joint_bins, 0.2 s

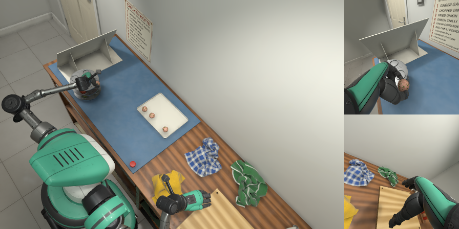R joints 106 98 -49 134 -101 98 -127, 378 -387 304, 21 -10 -97, 88 -41 24, 96, tips 15 -12 123, 21 106 124, 4 106 125, -13 107 122, -28 104 102. L joints 80 108 -54 129 63 -87 113, 420 488 189, 43 -6 -90, -15 -99 0, 20, tips 14 -22 124, 15 -68 125, 6 -45 63, -10 -43 56, -22 -42 51. Torso joints 205. Base. Camera 67 -382 1354, 42 31 -85, 74 -66 13

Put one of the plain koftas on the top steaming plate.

128 128 128 128 128 128 128 255 128 128 128 128 128 128 128 128 128 128 128 128 128 128 128 136 160 118 133 136 139 124 12 128 128 128 128 128 128 128 128 128 128 128 128 128 128 128 128 128 128 128
